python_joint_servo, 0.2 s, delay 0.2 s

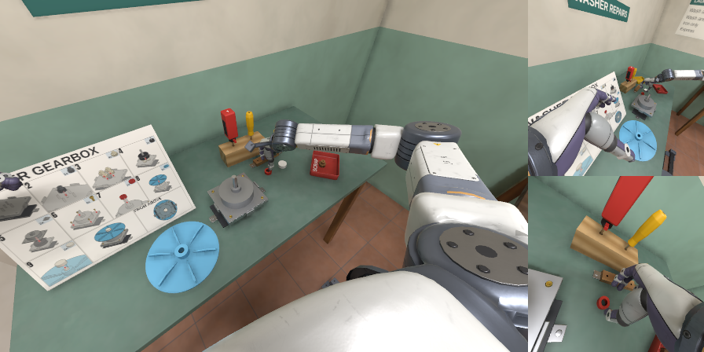R joints 68 58 -84 100 43 -59 63, 603 -310 60, 0 -1 -100, 99 -15 0, 44, tips 14 17 125, 23 77 125, 6 76 126, -10 40 66, -22 39 60. L joints 45 69 -23 99 124 -75 9, 479 279 328, -32 -66 -68, -87 49 -7, 96, tips 15 12 123, 21 -104 125, 4 -106 125, -13 -107 122, -28 -104 102. Torso joints 688. Base. Head -28 48. Camera 120 -37 598, 59 -31 -74, -47 -88 0
right.servo_j([1.185, 1.019, -1.462, 1.745, 0.747, -1.031, 1.105])
right.gripper.move(0.044)
right.move_thumb(0.014, 0.017, 0.125)
right.move_index(0.023, 0.077, 0.125)
right.move_middle(0.006, 0.076, 0.126)
right.move_ring(-0.010, 0.040, 0.066)
right.move_little(-0.022, 0.039, 0.060)
left.servo_j([0.777, 1.209, -0.400, 1.729, 2.172, -1.314, 0.148])
left.gripper.move(0.096)
left.move_thumb(0.015, 0.012, 0.123)
left.move_index(0.021, -0.104, 0.125)
left.move_middle(0.004, -0.106, 0.125)
left.move_ring(-0.013, -0.107, 0.122)
left.move_little(-0.028, -0.104, 0.102)
torso.move(0.688)
base.move(0.000, 0.000, 0.000)
head.move(-0.489, 0.840)

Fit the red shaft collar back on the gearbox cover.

right.servo_j([1.150, 1.010, -1.468, 1.721, 0.715, -0.997, 1.119])
right.move_thumb(0.015, 0.017, 0.125)
right.move_index(0.024, 0.077, 0.126)
right.move_middle(0.006, 0.077, 0.126)
right.move_little(-0.021, 0.039, 0.060)
left.move_index(0.021, -0.106, 0.124)
head.move(-0.487, 0.840)
